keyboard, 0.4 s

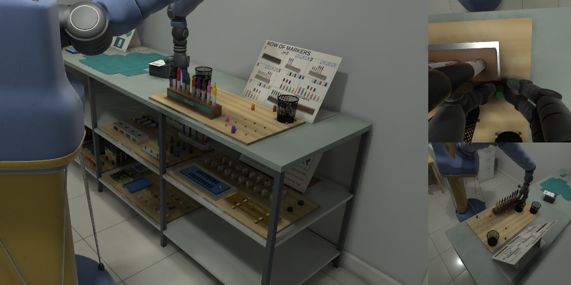R -136 619 1878, 0 100 -1, -59 1 81, 19, tips 0 -20 178, 15 24 178, -15 21 179. Base. Camera 1462, 2 43 90, 100 -4 0

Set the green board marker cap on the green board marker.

> x9 thumb 0 2 -1 middle 0 -7 -1
